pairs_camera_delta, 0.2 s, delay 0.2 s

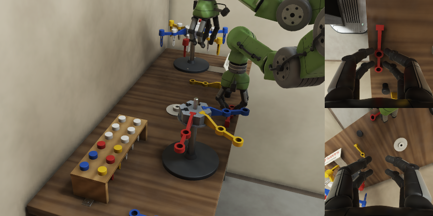R 146 -240 1185, -3 85 52, -70 36 -62, 29, tips 18 -23 146, 18 22 146, -18 23 146, -18 -23 146. L 244 1 1175, -3 85 52, -95 -18 25, 20, tips 18 18 146, 18 -17 147, -18 -17 147, -18 17 147. Base. Camera 647, 3 -85 -52

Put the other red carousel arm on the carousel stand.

R: grip=+1 thumb thumb_x=+0 thumb_y=+0 thumb_z=+0 index index_x=+0 index_y=+0 index_z=+0 middle middle_x=+0 middle_y=-1 middle_z=+0 ring ring_x=+0 ring_y=-1 ring_z=-1 | L: position x=-1 y=+19 z=+13 rotation rx=+0.2 ry=-0.2 rz=+0.2 grip=-15 thumb thumb_x=+0 thumb_y=-7 thumb_z=+1 index index_x=+0 index_y=+9 index_z=+0 middle middle_x=+0 middle_y=+9 middle_z=+0 ring ring_x=+0 ring_y=-8 ring_z=+0 | base forward=+0 left=+0 turn_left=+0.0
